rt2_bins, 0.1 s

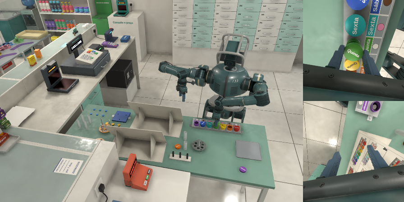R 292 -299 235, -1 1 -100, 78 62 0, 64. L 296 -6 65, 1 0 -100, -100 -4 -1, 43. Base. Camera 1735 194 1335, -71 -38 -60, -43 90 -6

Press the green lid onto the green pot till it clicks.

0 128 128 128 128 128 128 106 128 128 128 127 128 127 185 128 128 128
